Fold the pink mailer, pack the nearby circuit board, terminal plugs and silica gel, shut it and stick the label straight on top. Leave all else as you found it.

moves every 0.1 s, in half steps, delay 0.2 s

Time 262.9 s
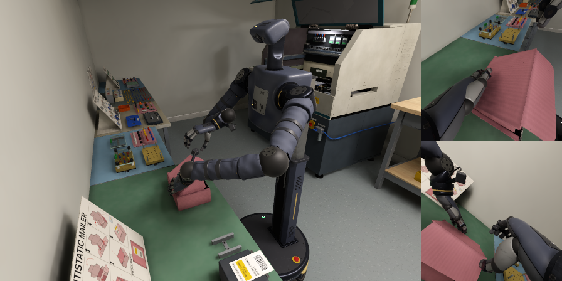C527 R478636492454588486419453465059t515510624i521583625m504584625r488583621l473584611e496639578 L472668459536584540590480460030t555396574i527357596m504346602r482355597l460377585e546601400

R524526482493502498500t500503500i500498500m500499500l500499499
R516524484496502499500t501517498i500492499m500494499 L502500499
R506520487t500503500i500498500m500499500
R497516490497500499500t500497500i500501500
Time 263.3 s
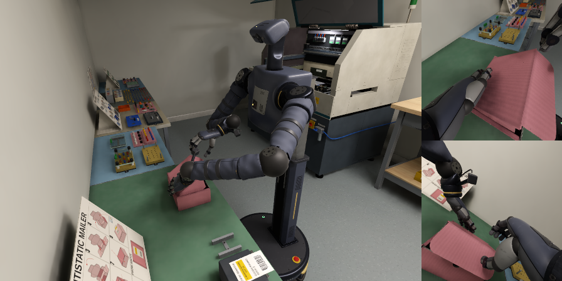C527 R483642488455587482418452469047t515517624i521578625m504580625r488580621l473582609e501643575 L472668459536584540590480460030t555396574i527357596m504346602r482355597l460377585e546600400

R491514492
R489514493
R489514493
R487514494
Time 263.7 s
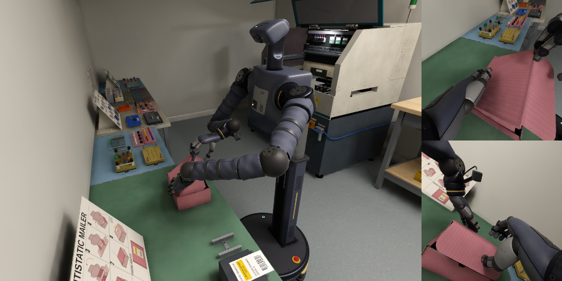C527 R482646486455588481418452469050t515515624i521579625m504580625r488580621l473581609e502644576 L472668459536584540590480460030t555396574i527357596m504346602r482355597l460377585e546600400

R483516493
R480516492e492494502
R476512491e490492501
R472508490t500501500e489492499
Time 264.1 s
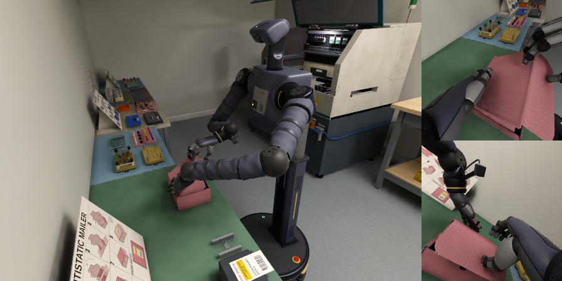C527 R479649484456588481418452469051t515513624i521579625m504580625r488580621l473581609e501643576 L472668459536584540590480460030t555396574i527357596m504346602r482355597l460377585e546600400

R472508490
R474510490 Li500501502
R476512491500500500500t500504500
R481512493501500497500 Lm501501501
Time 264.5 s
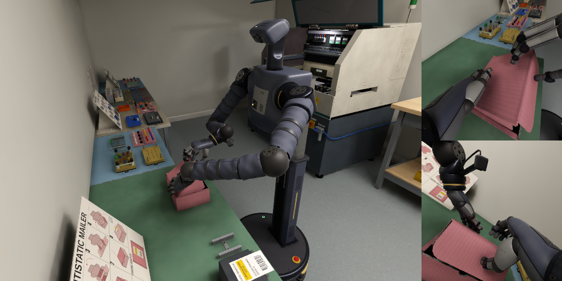C527 R473651482456588481418452469053t514511624i521579625m504580625r488580621l473581609e500642576 L472668459536584540590480461031t555396574i526355595m504346601r482355597l460377585e546600400

R488508495t501505500
R493506498t501505500 Lm501502502
Rt501506500 Li501502502
Lm502502502
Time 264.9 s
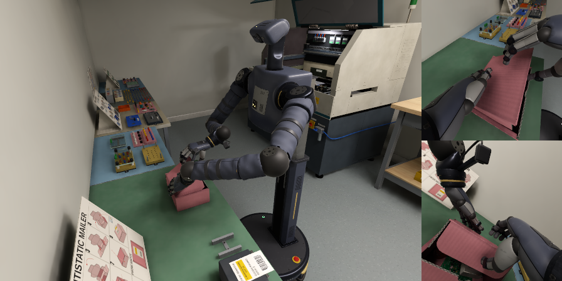C527 R470653481457588482417453469052t515512624i521579625m504580625r488580621l473581609e499641575 L472668459536584540590480461031t555396574i526355596m504346601r482355597l460377585e546600400

Li501502503
hold
Rt501505500 Lm502502502
R500504500500500500500
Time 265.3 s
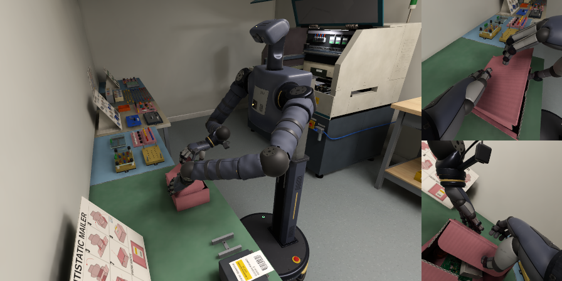C527 R470653481457588482417453469051t515514624i521579625m504580625r488580621l473581609e499641576 L472668459536584540590480461030t555396574i527355596m504346601r482355597l460377585e546600400

R501508502501500497500 Lm502502503
R501514504503500495500 Li501502502m502502503
R504522505504498492500
R506524504504498492500
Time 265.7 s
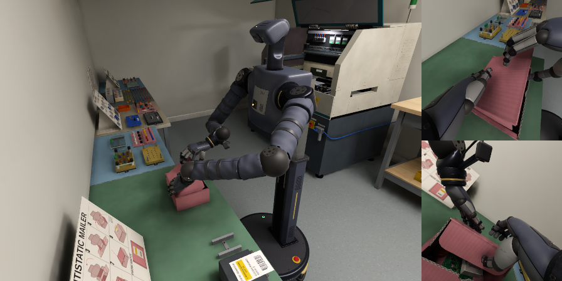C527 R471654481459590483416455468049t515516624i521579625m504580625r488580621l473581609e500642576 L472668459536584540590481461030t555396574i527356597m504346602r482355597l460377585e546600400

R506524504
R508524504t500501500
R510526505498500501500m500499500e506502513 Li501501499m502501501
R513524506501500497500 L503502501i501500499
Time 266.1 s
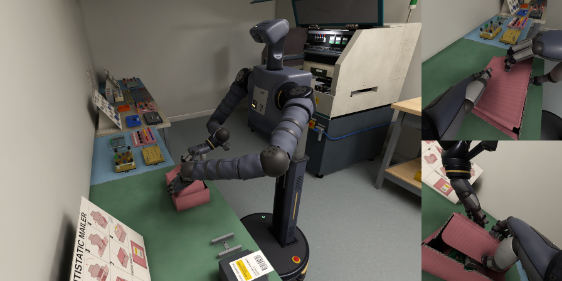C527 R472659482462591484415459467050t516515624i521580625m504580625r488580621l473581609e501643577 L472668459535585540590481461029t555396574i527358599m504347603r482355597l460377585e546600400

R515518508503500491500t500503500 L502500499i500500498
R514514506507500483500 L504494492499500498500i500498496
R512514505511500475500i501499500m500496499 L505484484499496498500i500497494m501501501
R511516503510500474500m500495499 L508474480500494500500i500496495
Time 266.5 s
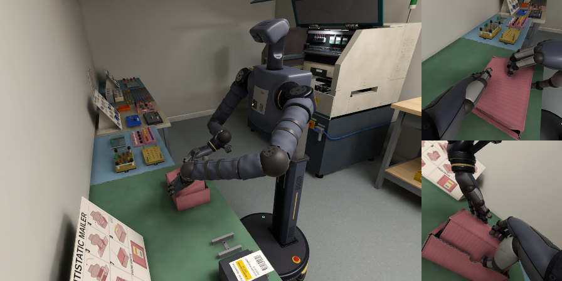C527 R475663484468593486413465466052t515514625i521580625m504583626r488580621l473581609e502643578 L472668458536584540590480461028t555396574i527359601m506347603r482355597l460377585e546600399

R509520503508500479500t500501500i500499500m500494499 L515468482498492501500i500497496m499499499
R508522504505500484500t500499500 L527462491495490497500i499500500m498499498e524460476
R505522503505500490500t500498500m500495500 L543454509490490495500e526452475
R505520503503500495500m500496500 L555450522486490494500e530454476
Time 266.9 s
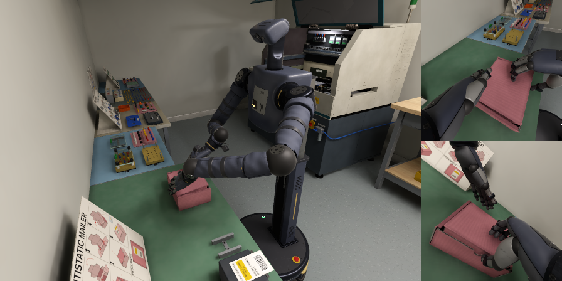C527 R477667484483598492409481464049t515516625i521579625m504580625r488580621l473581609e502643576 L476661455534585541592479467030t555396574i527355595m505347603r482355597l460377585e551594395

R505516503501500496500m500496500 L561450527486490494500e525456481
R505514503 L552456523487490494500
R505516503 L535470516492492494500
L518484509
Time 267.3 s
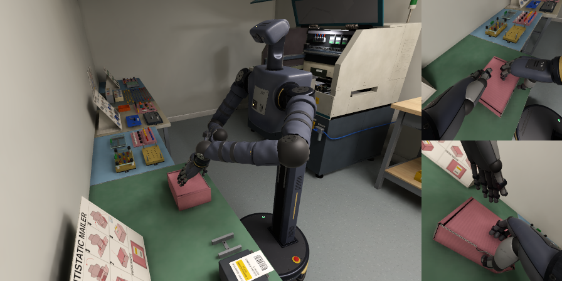C527 R478668485485599492408483464050t515515625i521580625m504580625r488580621l473581609e503644576 L488650459534587534593472477029t555396574i526357597m504347602r482355597l460377585e557585390

Rm500494501 L505494503499500498500
hold
hold
Rm500494501
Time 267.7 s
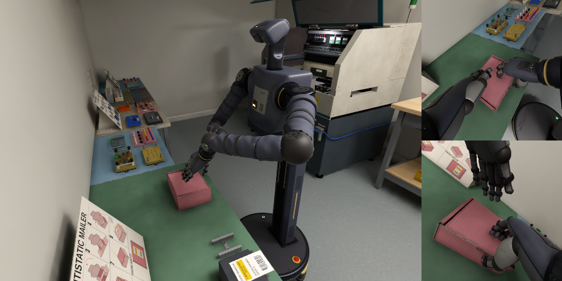C527 R478668485484598492408482464050t515515625i521579625m504581625r488580621l473581609e503644576 L490648460535588533593470479029t555396574i526357597m504347602r482355597l460377585e558583390

hold
Rm500493501
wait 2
R505504503m500493501 L498496482497496505500
R505490503 L500492462494492513500
R499470504501498496500m500492500 L504484440490490522500
R490454507501494497500m500499499e476482504 L509480424488486527500
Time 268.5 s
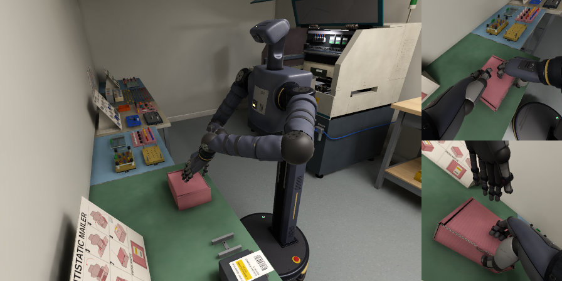C527 R479668485485599493408483464049t515515625i521579625m504579626r488580621l473581609e503644576 L490648458532589533594473481029t555396574i526357597m504347602r483355597l460377585e562583389

R467458523501484497500m500504499e464470531 L510480415486484530500
R441470540503476497500m500506499e459460562 L508480415486484530500
R424480550503468497500m500504500 L505482418486484530500
R417484554503464495500 L505482418486484530500
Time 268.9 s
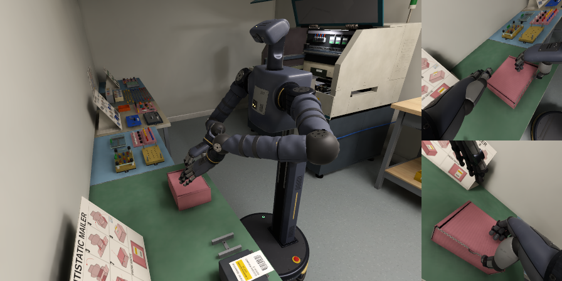C527 R474660488488599493411486456048t515515625i521579625m504576625r488580621l473581609e496638583 L491644440510596526599492493029t555396574i526357597m504347602r483355597l460377585e580581385

R415486557504464494500 L507482416484486528500
R417484554503464497500 L509482417486486528500
R418484554503464497500 L508486426489486525500
R417484556504466494500 L506490441490488522500
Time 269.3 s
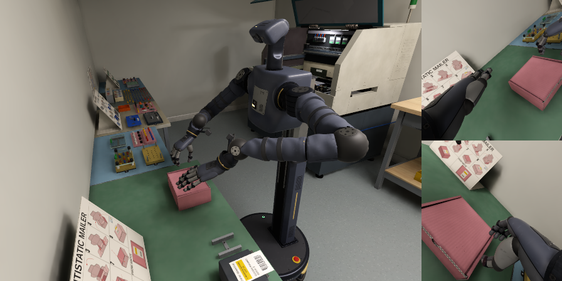C527 R456657500493600494426490434050t515515625i521579625m504579625r488580621l473581609e489626600 L491640422485598515599514505029t555396574i526357597m504347602r483355597l460377585e597579385

R417486556504466494500 L502492466494494513500
R420486553503466495500 L498498488497498505500
R436488542501472497500
R454492527501480497500
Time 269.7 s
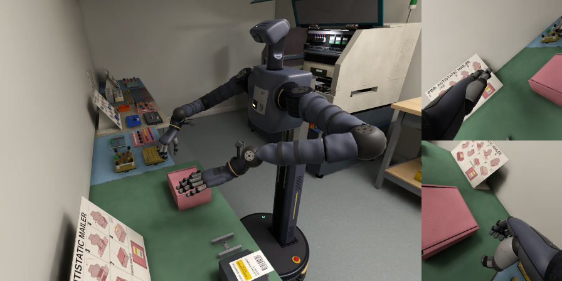C527 R438653512498600496445495416050t515515625i521579625m504579625r488580621l473581609e485614607 L492637411472596508596527510029t555396574i526357597m504347602r483355597l460377585e603579386

R479496513500488500500 L502500499
R497498503500496500500
hold
hold
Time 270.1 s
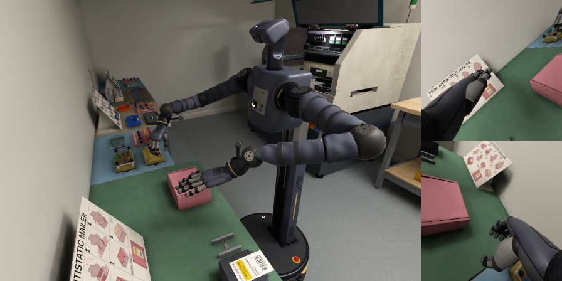C527 R430652517499600496457496410050t515515625i521579625m504579625r488580621l473581609e483612607 L491638411471595508596528510029t555396574i526357597m504347602r483355597l460377585e603579386

hold
hold
R500500500
L503500501
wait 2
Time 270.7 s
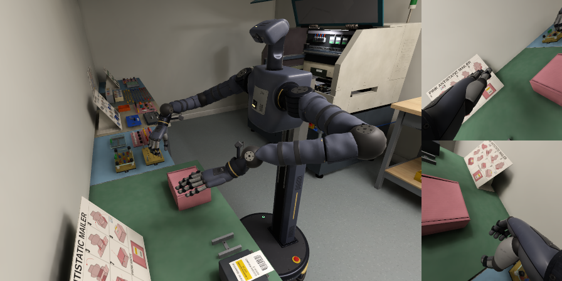C527 R430652517500600496457496410050t515515625i521579625m504579625r488580621l473581609e483612607 L492638411471595508596528510029t555396574i526357597m504347602r483355597l460377585e603579386

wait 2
L496498501
L494496506498502501500
L489496510496506501500
L483494514494508502500
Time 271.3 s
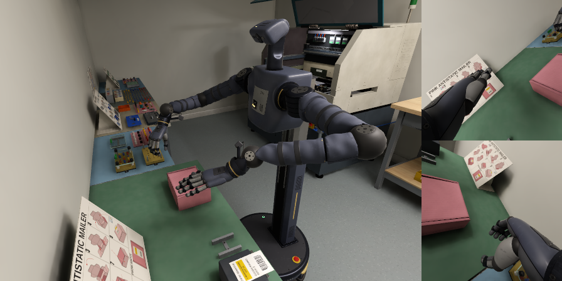C527 R430652517500600496457496410050t515515625i521579625m504579625r488580621l473581609e483612607 L491637411471595508596528510029t555396574i526357597m504347602r483355597l460377585e603579386

L478492517495510504500
L474492523495512504500e479516499
L471490528494514506500e472520498
L471490533494514506500e470522499
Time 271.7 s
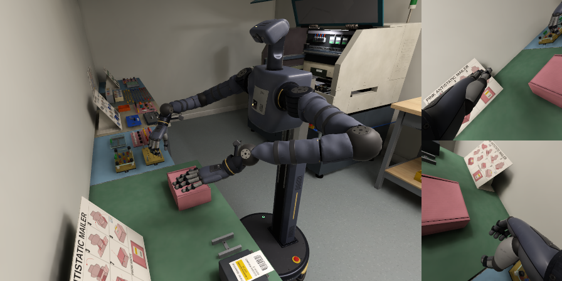C527 R430652517500600496457496410050t515515625i521579625m504579625r488580621l473581609e483612607 L487636415470595506595530502029t555396574i526357597m504347602r483355597l460377585e598581385

L467486534494514508500e473532500
L465488536495514510500e472538503
L465488536495514512500e472540505
L467486536497514511500e475544506
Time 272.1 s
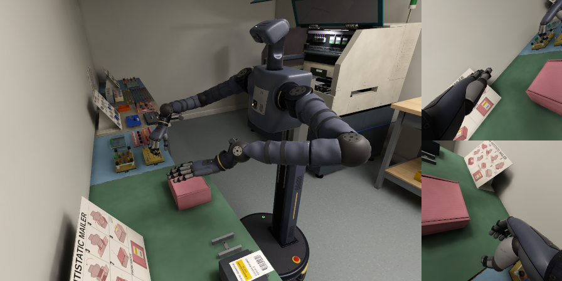C527 R430652517500600496456496410050t515515625i521579625m504579625r488580621l473581609e483612607 L480634422466594505593535491029t555396574i526357597m504347602r483355597l460377585e592587385

L471486533499512511500e478554511
L471486526500508513500e483560514
L474488517502506514500e489562518
L479488507502502514500e497566522
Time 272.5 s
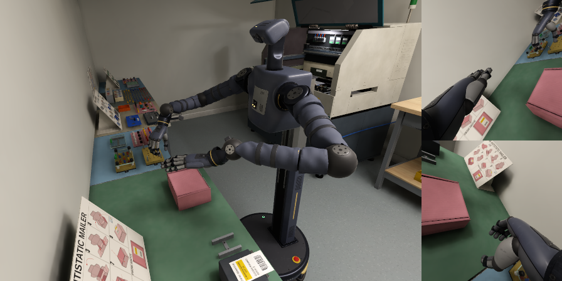C527 R430652517500600496457496410050t515515625i521579625m504579625r488580621l473581609e483612607 L473630429458591507589542481029t555396574i526357597m504347602r483355597l460377585e587599388

L486492496504498513500e505568528
L493498483504496511500e512568532
L497502472504492511500e517564534
L504508459503488510500e524562536
